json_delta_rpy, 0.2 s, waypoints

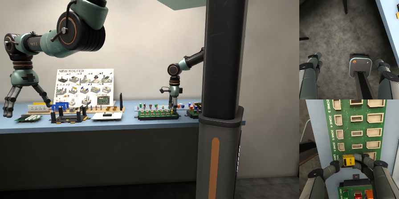R 194 -352 42, 3 -1 -100, 53 -84 3, 19, tips 0 -19 144, 12 17 145, -12 17 145. L 545 238 156, 0 0 -100, 0 -100 0, 126, tips 0 75 145, 12 -74 147, -12 -74 147. Base. Camera -186 606 334, 48 -85 -21, -87 -49 -1

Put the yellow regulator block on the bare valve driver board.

{"right": {"position": {"x": 0.7, "y": -0.4, "z": 0.0}, "rotation": {"roll": -0.1, "pitch": -0.1, "yaw": 0.1}, "grip": 0.04, "thumb": {"thumb_x": 0.0, "thumb_y": 1.0, "thumb_z": 0.0}, "index": {"index_x": 0.0, "index_y": -1.0, "index_z": 0.0}, "middle": {"middle_x": 0.0, "middle_y": -1.0, "middle_z": 0.0}}, "left": {"position": {"x": 0.4, "y": 0.1, "z": -0.4}, "rotation": {"roll": 0.0, "pitch": 0.1, "yaw": 0.0}}, "base": {"forward": -0.1, "left": 0.0, "turn_left": 0.0}}
